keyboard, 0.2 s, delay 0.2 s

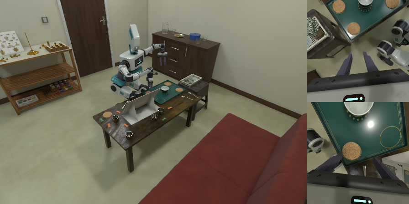R -20 1150 1847, 0 100 0, 25 0 -97, 124. L 156 1027 2307, 8 97 -25, -95 0 -31, 45. Base. Camera 1245, 1 59 81, 100 -2 0

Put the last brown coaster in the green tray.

R> a43 f2 s39 e8
